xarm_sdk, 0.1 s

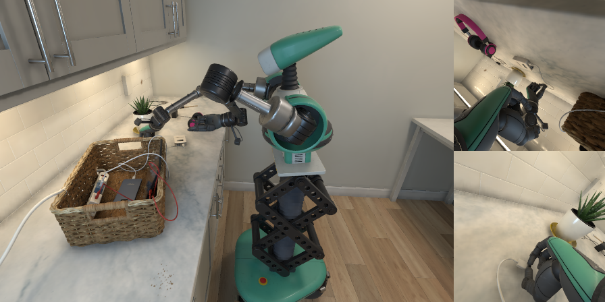R 684 -73 929, 14 7 -99, 73 -68 5, 0, tips 17 35 106, 19 55 107, 7 44 63, -10 42 57, -22 42 51. L 438 -7 1062, 90 44 3, -40 79 46, 21, tips 15 -22 125, 16 -72 126, 7 -43 74, -10 -40 66, -21 -39 60. Base. Camera 236 1007 1494, 4 -88 -47, -100 -5 1
right.set_servo_cartesian([684.5, -73.1, 928.9, 177.2, -8.5, 47.2])
right.set_gripper_position(0)
right.move_thumb(17.4, 35.0, 105.6)
right.move_index(19.2, 55.1, 107.2)
right.move_middle(6.6, 44.3, 63.4)
right.move_ring(-10.2, 41.6, 56.7)
right.move_little(-21.8, 41.6, 51.4)
left.set_servo_cartesian([437.9, -6.6, 1062.0, 86.6, 62.4, 112.8])
left.set_gripper_position(182)
left.move_thumb(15.3, -22.0, 124.6)
left.move_index(15.5, -71.9, 125.7)
left.move_middle(6.6, -43.3, 74.2)
left.move_ring(-9.8, -40.2, 65.8)
left.move_little(-21.5, -38.8, 59.8)
base.move(0.0, 0.0, 0.0)

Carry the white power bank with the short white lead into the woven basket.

right.set_servo_cartesian([684.7, -73.1, 943.5, 177.2, -8.4, 47.2])
right.move_thumb(17.8, 37.3, 104.7)
right.move_index(19.7, 52.0, 105.4)
right.move_middle(6.6, 44.7, 64.1)
right.move_ring(-10.6, 42.8, 57.1)
right.move_little(-21.2, 41.0, 51.9)
left.set_servo_cartesian([437.9, -6.5, 1061.9, 86.6, 62.4, 112.8])
left.move_thumb(15.5, -21.9, 124.6)
left.move_index(15.5, -72.1, 125.7)
left.move_middle(6.6, -43.3, 74.3)
left.move_ring(-9.9, -40.2, 65.6)
left.move_little(-21.2, -38.8, 59.9)
base.move(0.0, 0.1, 0.0)
